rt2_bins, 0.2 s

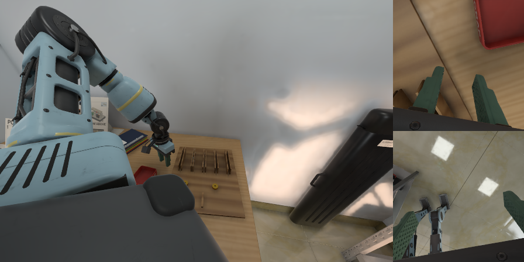R 471 -372 308, 0 0 -100, 0 -100 0, 110. L 287 525 81, -1 1 -100, -25 97 1, 38. Base. Head 56 33. Camera 162 74 535, 47 70 -54, 83 -56 0

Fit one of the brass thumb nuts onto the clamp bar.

0 128 128 128 128 128 128 0 140 93 125 127 129 121 167 128 128 128 128 128
